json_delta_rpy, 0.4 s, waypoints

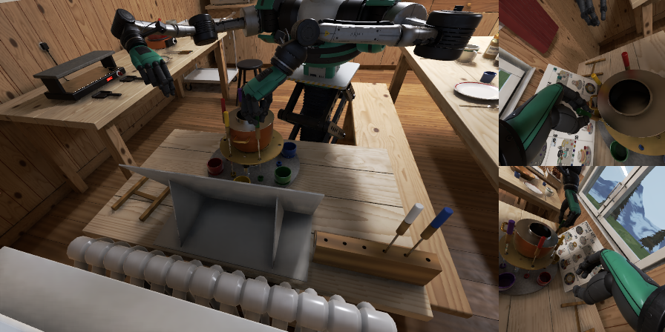R 656 -229 994, 6 24 -97, 26 93 25, 22, tips 15 28 124, 23 65 126, 6 65 125, -10 41 66, -22 39 59. L 599 60 952, 3 -2 -100, -76 65 -3, 5, tips 15 -37 125, 24 -58 125, 6 -55 125, -10 -40 63, -21 -40 57. Base. Camera 1034 368 1261, -58 -47 -67, -58 81 -7

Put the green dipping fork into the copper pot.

{"right": {"position": {"x": -0.1, "y": 0.5, "z": -0.2}, "rotation": {"roll": 0.0, "pitch": 0.2, "yaw": 0.4}, "thumb": {"thumb_x": -0.1, "thumb_y": 0.6, "thumb_z": 0.4}, "index": {"index_x": -0.2, "index_y": -0.7, "index_z": -0.9}, "middle": {"middle_x": 0.0, "middle_y": -0.8, "middle_z": -0.2}, "ring": {"ring_x": 0.0, "ring_y": -0.1, "ring_z": -0.8}, "little": {"little_x": 0.8, "little_y": -0.4, "little_z": 0.8}}, "left": {"position": {"x": 0.0, "y": 0.0, "z": -14.0}, "rotation": {"roll": 0.0, "pitch": 0.5, "yaw": -0.1}, "grip": 0.00, "thumb": {"thumb_x": 0.3, "thumb_y": -3.3, "thumb_z": -0.9}, "index": {"index_x": -0.8, "index_y": 1.8, "index_z": -0.4}, "middle": {"middle_x": 0.0, "middle_y": 0.5, "middle_z": -1.2}, "ring": {"ring_x": -0.1, "ring_y": 0.0, "ring_z": 0.5}, "little": {"little_x": 0.2, "little_y": -0.1, "little_z": -0.1}}, "base": {"forward": 0.6, "left": 0.1, "turn_left": 0.0}}
